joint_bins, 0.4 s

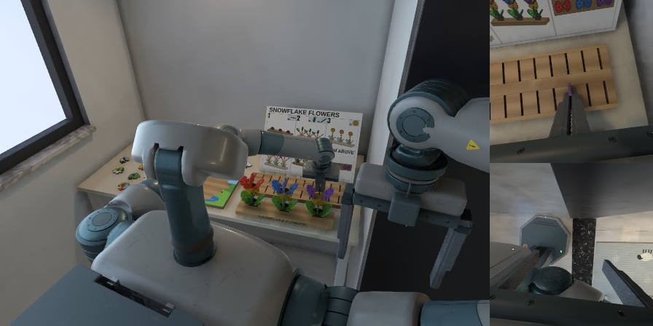R joints 6 122 58 140 -21 95 -109, 185 -278 421, 0 0 -100, 0 -100 0, 128. L joints 93 0 -111 57 -95 66 71, 802 -29 45, 34 5 -94, 15 -99 0, 3. Torso joints 613. Base. Camera -216 -247 845, 74 40 -54, 44 -89 -5

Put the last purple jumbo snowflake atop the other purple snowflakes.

128 128 128 128 128 128 128 255 139 131 129 136 135 134 129 0 129 128 128 128
